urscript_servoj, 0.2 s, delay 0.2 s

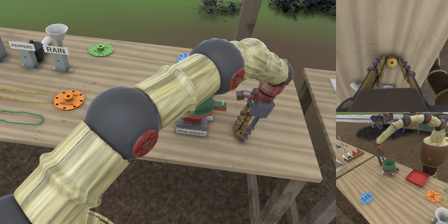R joints 45 63 16 44 8 65 39, 594 -509 26, -2 19 -98, -100 -5 1, 44. Torso joints 287. Camera -123 -202 829, 71 -3 -71, 2 -100 5
servoj([0.7800, 1.1000, 0.2875, 0.7741, 0.1379, 1.1266, 0.6753])
rq_move(170)
set_torso([0.287])

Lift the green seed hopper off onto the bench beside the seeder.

servoj([0.7726, 0.9876, 0.3113, 0.8519, 0.1372, 1.1140, 0.6907])
rq_move(194)
